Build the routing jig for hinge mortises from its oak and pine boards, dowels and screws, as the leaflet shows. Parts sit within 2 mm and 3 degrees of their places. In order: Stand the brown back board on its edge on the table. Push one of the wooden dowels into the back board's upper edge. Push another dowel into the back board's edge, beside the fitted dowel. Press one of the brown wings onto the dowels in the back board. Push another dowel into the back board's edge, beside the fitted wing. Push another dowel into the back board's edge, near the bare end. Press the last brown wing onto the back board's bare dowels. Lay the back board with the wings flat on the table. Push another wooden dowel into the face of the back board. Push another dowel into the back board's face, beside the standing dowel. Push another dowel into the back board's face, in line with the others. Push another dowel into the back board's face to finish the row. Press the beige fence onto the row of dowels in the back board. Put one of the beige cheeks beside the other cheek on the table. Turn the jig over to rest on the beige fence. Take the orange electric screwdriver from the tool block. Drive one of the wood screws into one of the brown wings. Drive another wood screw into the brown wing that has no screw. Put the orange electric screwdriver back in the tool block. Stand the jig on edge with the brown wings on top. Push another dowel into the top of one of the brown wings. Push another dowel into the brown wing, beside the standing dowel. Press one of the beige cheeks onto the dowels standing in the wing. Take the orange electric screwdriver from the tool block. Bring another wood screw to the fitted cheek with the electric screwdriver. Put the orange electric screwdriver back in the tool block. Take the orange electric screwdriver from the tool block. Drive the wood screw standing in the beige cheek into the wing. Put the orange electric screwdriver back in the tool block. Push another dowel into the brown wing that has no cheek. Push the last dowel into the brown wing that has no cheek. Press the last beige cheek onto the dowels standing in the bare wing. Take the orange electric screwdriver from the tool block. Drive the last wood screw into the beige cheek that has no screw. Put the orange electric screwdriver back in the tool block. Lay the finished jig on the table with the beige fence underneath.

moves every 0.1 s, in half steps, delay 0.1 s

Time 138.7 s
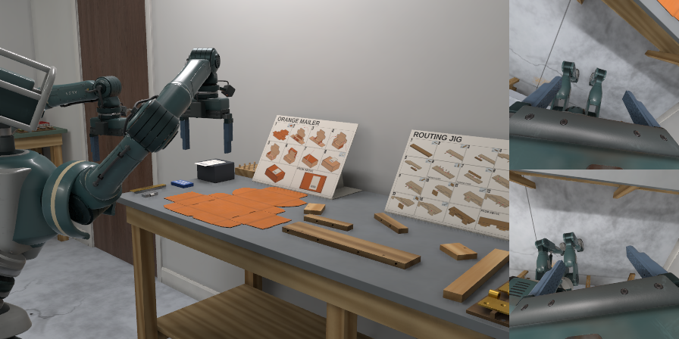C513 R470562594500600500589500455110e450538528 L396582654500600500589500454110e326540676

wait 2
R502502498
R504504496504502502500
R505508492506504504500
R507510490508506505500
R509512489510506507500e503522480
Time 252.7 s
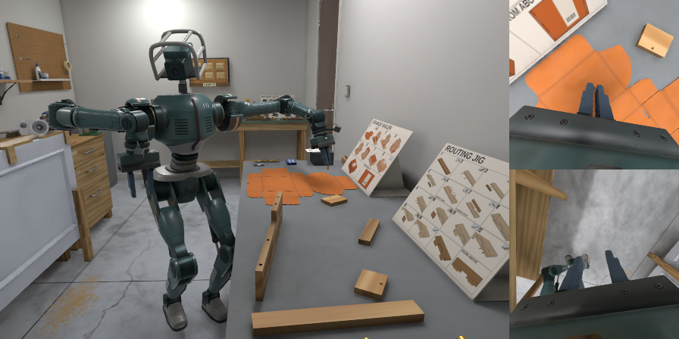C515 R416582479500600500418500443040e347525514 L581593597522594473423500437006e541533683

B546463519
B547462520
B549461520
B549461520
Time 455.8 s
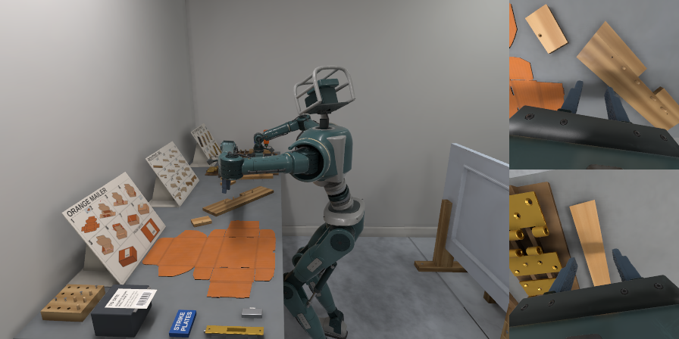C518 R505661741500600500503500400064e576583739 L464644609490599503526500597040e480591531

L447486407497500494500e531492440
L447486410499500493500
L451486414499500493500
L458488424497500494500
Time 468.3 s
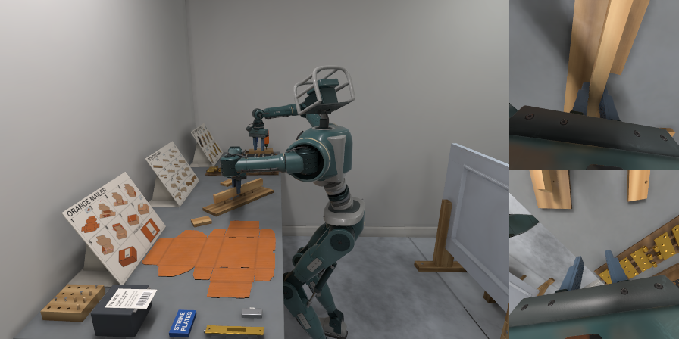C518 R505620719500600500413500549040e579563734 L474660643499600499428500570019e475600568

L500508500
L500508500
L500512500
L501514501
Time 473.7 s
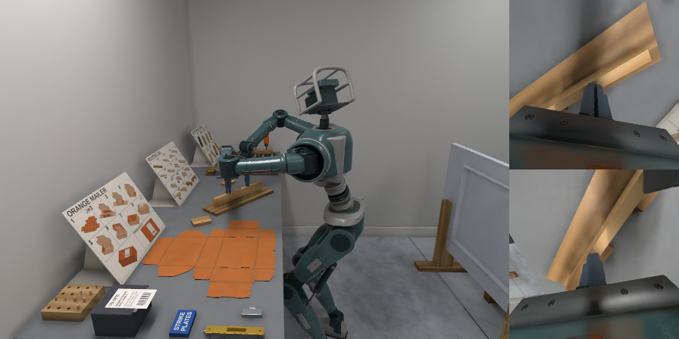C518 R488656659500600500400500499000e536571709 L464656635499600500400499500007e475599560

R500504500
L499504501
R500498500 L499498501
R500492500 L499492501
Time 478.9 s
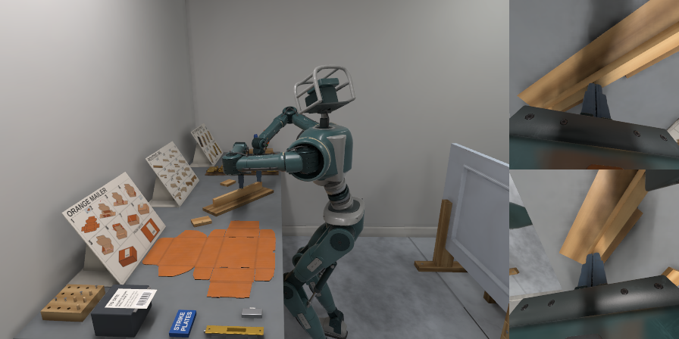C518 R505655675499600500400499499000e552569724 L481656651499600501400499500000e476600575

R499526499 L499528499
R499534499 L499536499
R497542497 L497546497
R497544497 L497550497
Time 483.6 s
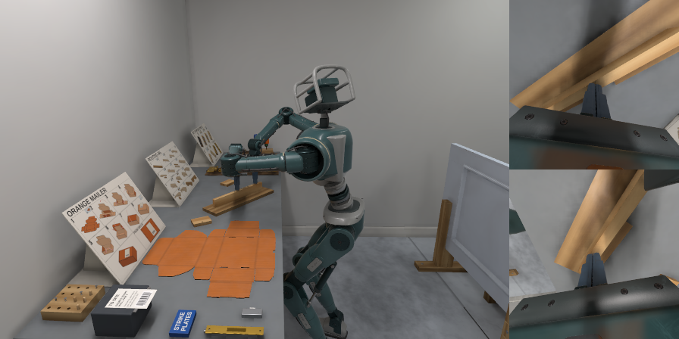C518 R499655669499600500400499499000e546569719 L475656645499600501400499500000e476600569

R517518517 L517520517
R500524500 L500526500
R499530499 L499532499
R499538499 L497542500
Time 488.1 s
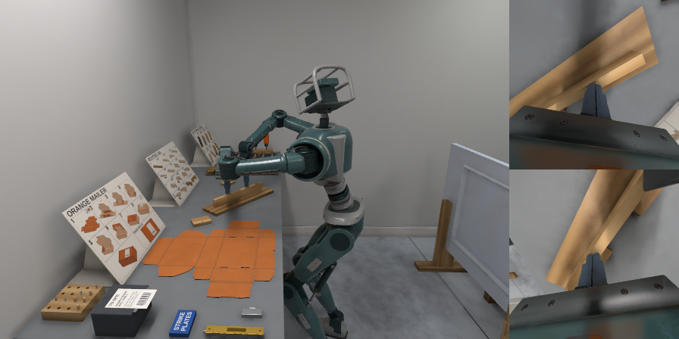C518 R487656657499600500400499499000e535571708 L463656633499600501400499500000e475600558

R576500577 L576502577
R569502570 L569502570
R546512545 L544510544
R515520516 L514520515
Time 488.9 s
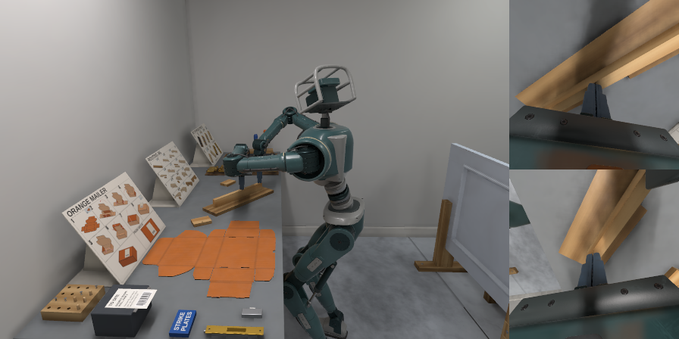C518 R505657675499600501400499499000e552569724 L481657651498600502400498500000e477602575

R499546499 L499552499
R499542499 L499548499
R493506504499500499500 L493506504499500499500
hold
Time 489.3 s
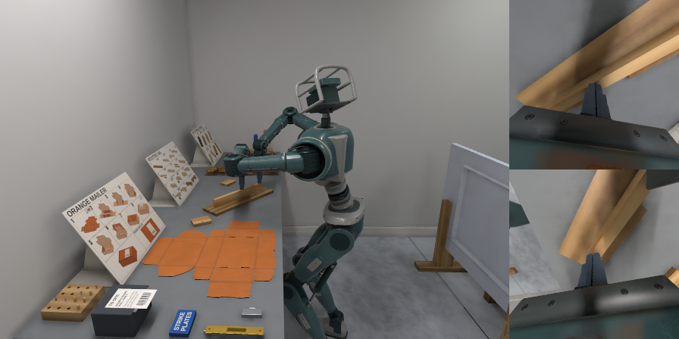C518 R505657675498600501400498499000e551570724 L481658651497600502400497500000e477602576

hold
hold
hold
R499500496 L500502497501500499500
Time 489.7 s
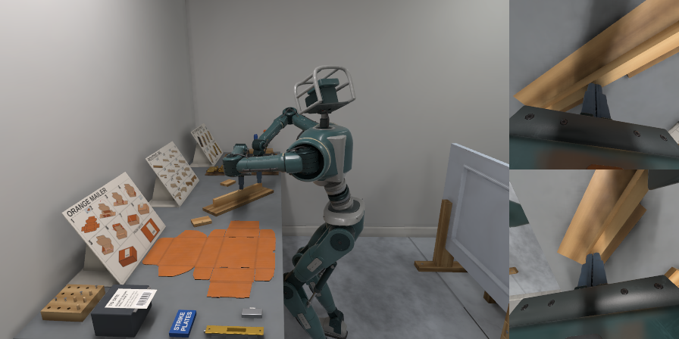C518 R504657676499600500400499499000e552570724 L480658651498600501400498500000e477602576

R495494489 L497498489
R468492464500500500500 L471496464500500497500
R441494438 L442496439
R427500423 L426500425501500499500
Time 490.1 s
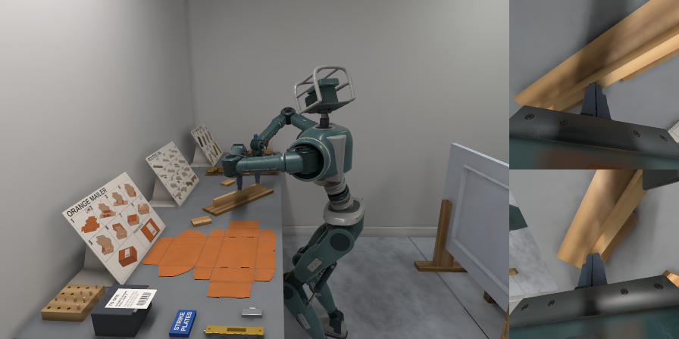C518 R500656671499600500400499499000e549570722 L476657647499600501400499500000e476602572

R424502423 L424502423
R424502423 L426500425
R426502425500500500500 L426500425
R426500425 L424500423
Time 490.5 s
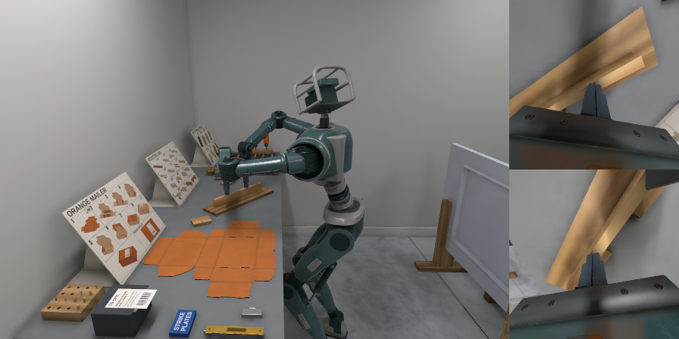C518 R485656654500600500400500499000e534573707 L461657630500600502400500500000e475601557

R430502429 L430502429
R454510455 L456512456
R483520485 L485522484
R499526501 L499530499
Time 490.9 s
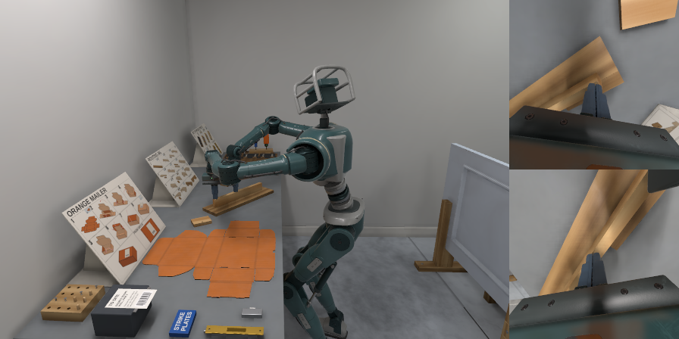C518 R473657642500600501400500499000e525578691 L449657619500600503400500500000e476601547

R500534503 L499540499
R500544503 L499550499
R500554503 L499560499
L499560499
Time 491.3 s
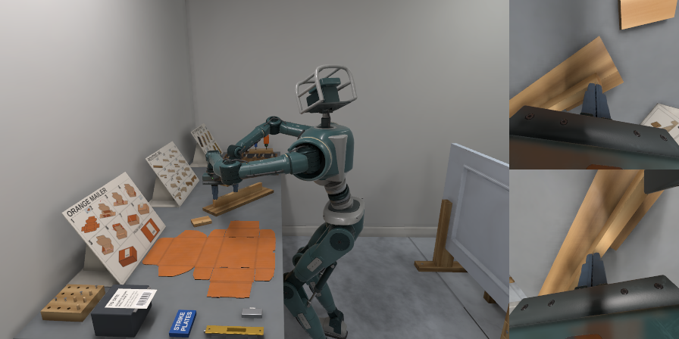C518 R473657642498600500400498499000e525579691 L449658619498600503400498500000e476601547

R500552503 L499556499
R500536503 L499538499
R500520503e501496501 L499522499
R500516503 L499518499
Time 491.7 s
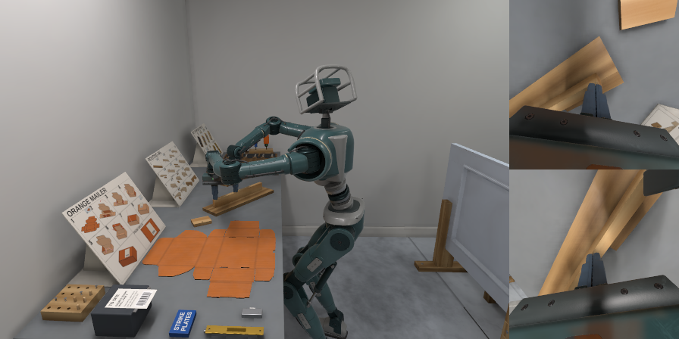C518 R473657642499600501400499499000e524579691 L449658619499600502400499500000e476601547

L499516499500500500500
hold
hold
R500506503 L499506499
R505496509 L504498504
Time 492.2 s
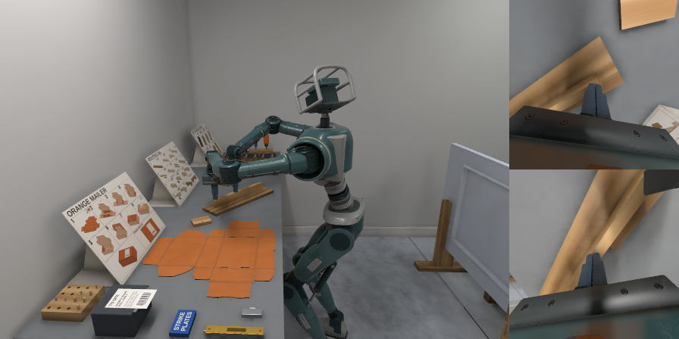C518 R473657642499600500400499499000e525578691 L449658619499600502400499500000e476601547

R530494535 L529496530
R559496562 L561496561
R574500578 L576498577
R576500577 L576502577
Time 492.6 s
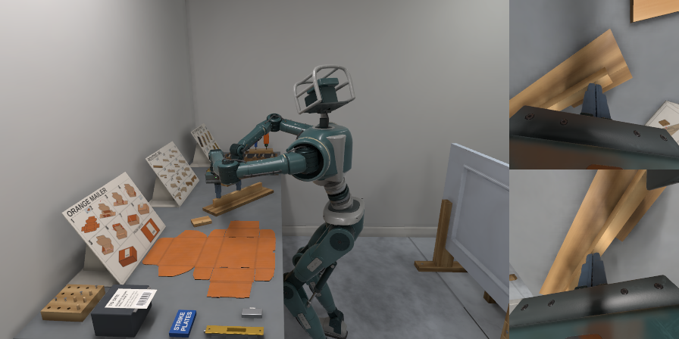C518 R479656649499600501400499499000e529574698 L455657625499600502400499500000e475601551

R574500575 L576502577
R576502577 L576502577
R576502577 L576500577
R572502570 L572502570
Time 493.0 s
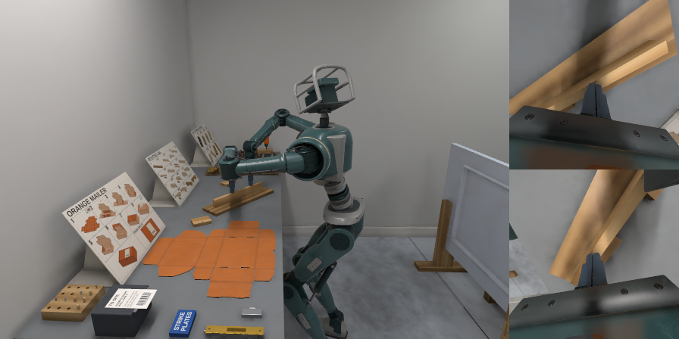C518 R495656665499600500400499499000e542570715 L471657641499600502400499500000e475602565

R546510545 L546510545
R518520516 L515520516
R500524500 L499526501
R500532500 L499536501
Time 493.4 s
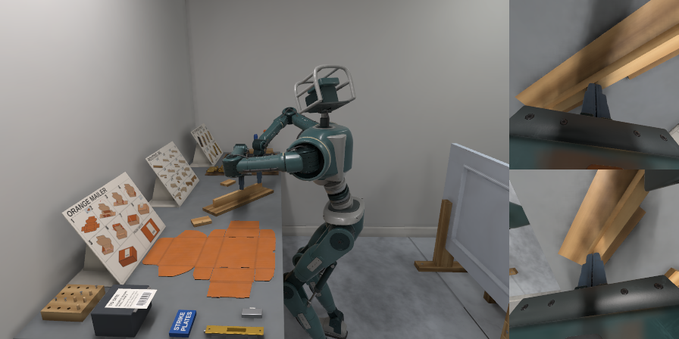C518 R504657675498600500400498499000e551570724 L481658651499600501400499500000e477603575

R500542500 L499546501
R500548500 L499554501
R500548500 L499556501
R493506504499500499500 L493506504499500499500
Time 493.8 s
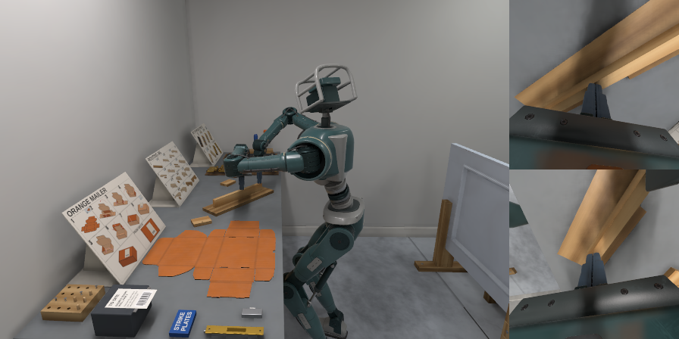C518 R505657675498600501400498499000e551570724 L481658651498600502400498500000e477603575

hold
hold
hold
hold
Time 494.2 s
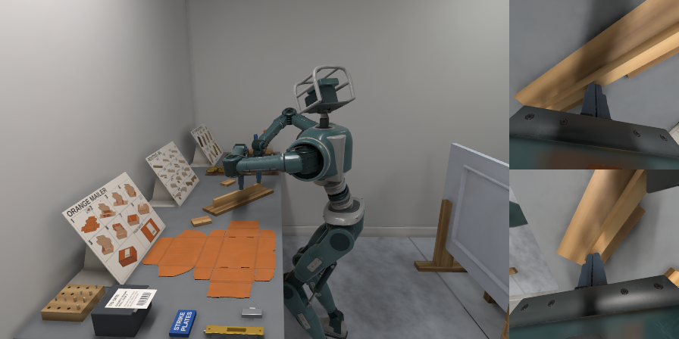C518 R504657675498600500400498499000e552571724 L480658651498600501400498500000e477603576

hold
R501500499 L501502499501500499500
R500496492500500497500 L499498490
R473494465 L474496464
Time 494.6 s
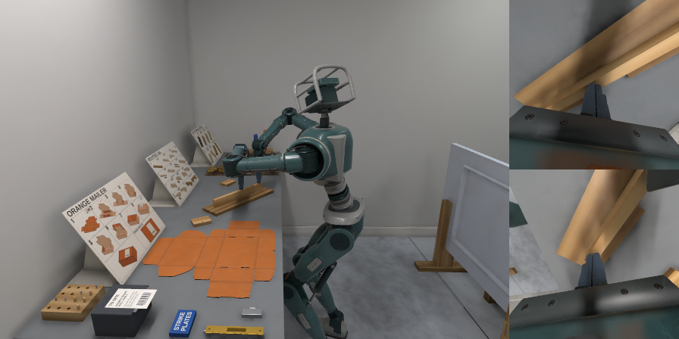C518 R504657675498600500400498499000e552570724 L480658651498600502400499500000e477603575

R442496439 L442496439
R426500425 L423500424
R423502422 L424502423
R426502425 L426500425
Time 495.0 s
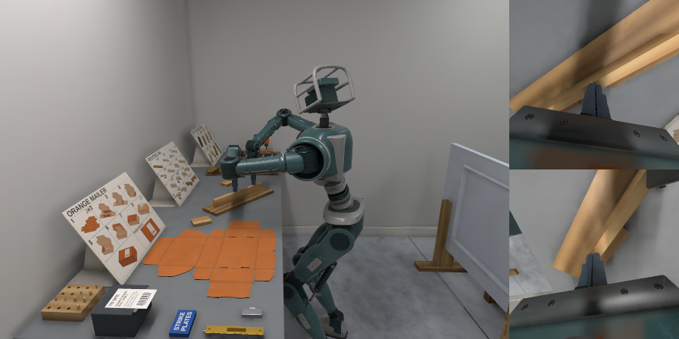C518 R497656667500600501400500499000e541571715 L472657642499600502400499499000e475602564

R424500423 L426500425
R424500423 L424502423
R428502427 L430504429
R456512454 L454510455
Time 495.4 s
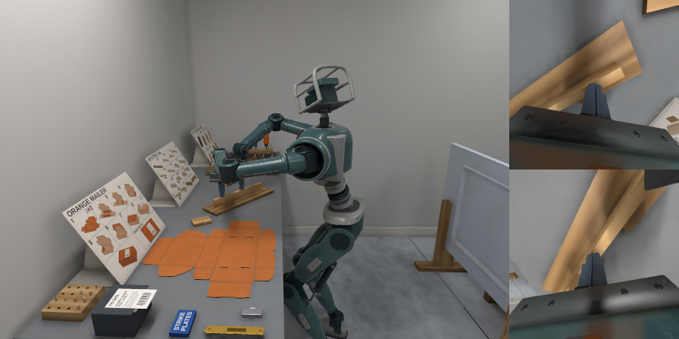C518 R479656649500600501400500499000e528576699 L455657624499600502400499500000e476601551

R483520483 L482520484
R499526501 L497530497497500500500
R500536503 L499540499
R500546503e496518498 L499552499
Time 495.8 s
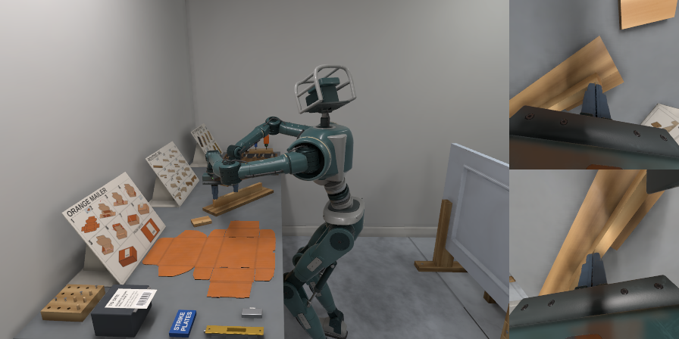C518 R473657642499600500400499499000e525579691 L449658619499600503400499500000e476601547

R500554503e494518494 L499558499
R500556503 L499560499
R490508501500500497500 L490510501500500497500
hold
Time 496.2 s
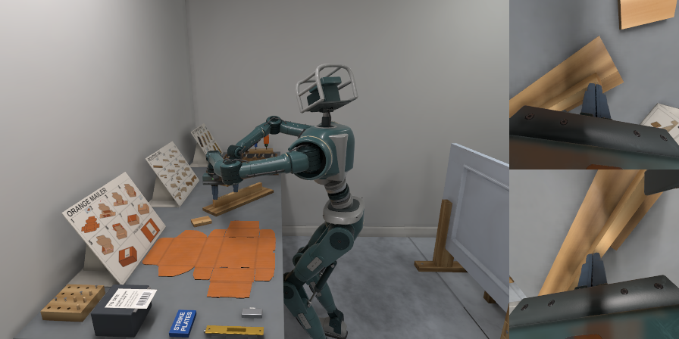C518 R473657642498600501400498499000e524578691 L449658619498600503400498500000e476602548

hold
hold
hold
R500488503501496501540 L500492500499502501540
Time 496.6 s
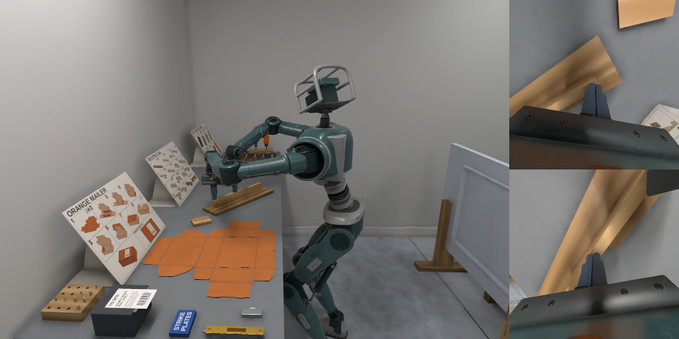C518 R472657642499600501400499499000e524578690 L448658619499600503400499500000e476602548

R500468506504492502500 L499474499499508501540
R504450513507480502500 L500456494501520501540
R512446527511468500500 L499454484501530501540
R523458559517456498500 L494468462499542501540
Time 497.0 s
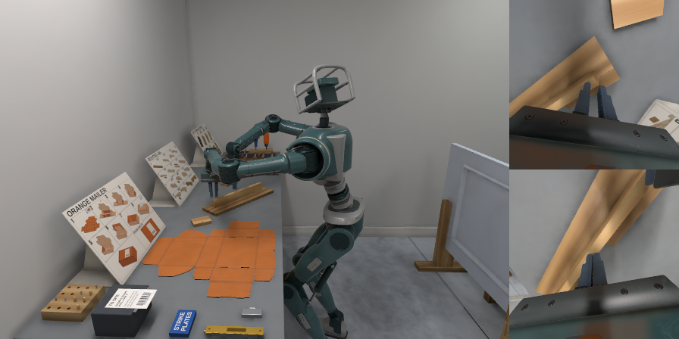C518 R472652643499600503400499492004e525575691 L448653618499600502400499507019e476599547

R533472584521446496500 L489484442497550500540
R541484602524440494500 L486500430497554500540
R544488607527438491500 L485508426499554501534
R545490609526438487500 L486514425499554501500
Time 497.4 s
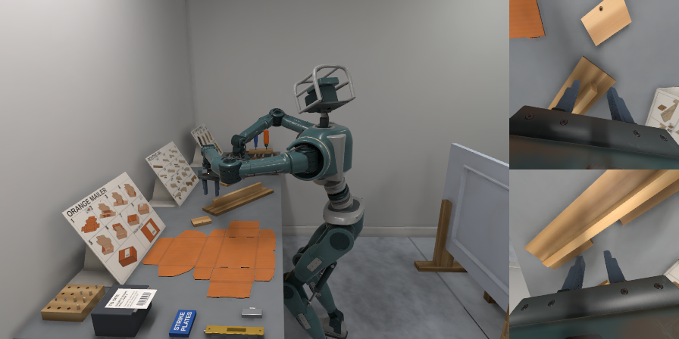C518 R477645656497599514408503461035e532568700 L446649609499600502406498535050e478597538

R545490609526438484500 L484516425497556500500
R545490612527438482500 L485524429497556500500
R545490609527440479500e550476544 L487532437497552500500
R544490607527442477500 L491540456497546500500
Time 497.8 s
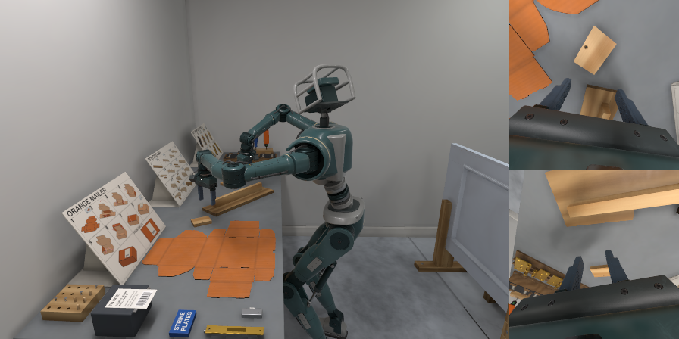C518 R488642683494594533440523423040e542563712 L443652592499600501431499573080e482598527

R544490607529444475500 L496544476500538500500
R545490609529444472500e557500545 L499544490500526500500
R545488609529444470500e562524557 L499536496500514500500
R544488607529446467500e565534557 L499522501
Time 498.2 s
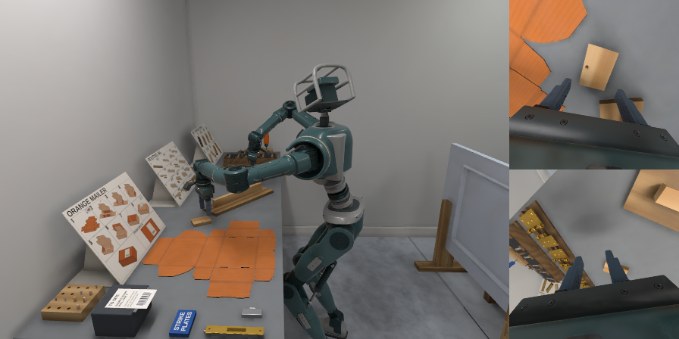C518 R496641703493588547476544414040e554560722 L442660585500600501453499588080e484600523

R545490606529450464500e568532551
R541490599528454465500e565532543
R537490586525460468500e559534535
R528492567519470474500e546528525
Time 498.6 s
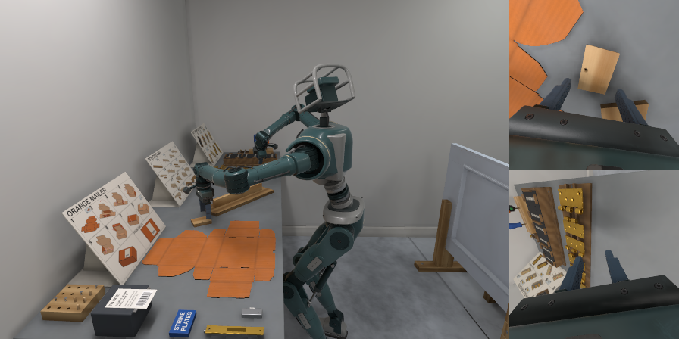C518 R506638728491577563526563427040e568567733 L442664585500600501456499590080e484601523

R520494550515478481500e536524518
R511498526509488489500e521514510
R505500509
hold
